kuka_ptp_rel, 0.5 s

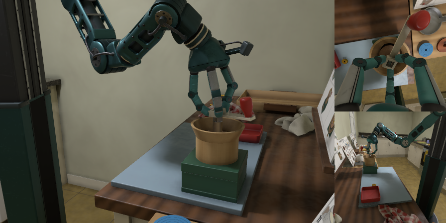R joints 46 34 88 41 -93 115, 507 -326 207, 20 -13 -97, -87 -48 -11, 26, tips 0 -19 151, 19 11 152, -20 12 151. Torso joints 825. Base. Camera 411 -966 380, -3 96 -27, 100 2 -2

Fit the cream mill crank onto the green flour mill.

PTP_REL {A1 -2.97, A2 7.05, A3 -10.66, A4 -6.26, A5 -4.33, A6 3.05}
GRIP(11.5)
SET_index({index_x -0.1, index_y -1.0, index_z 0.0})
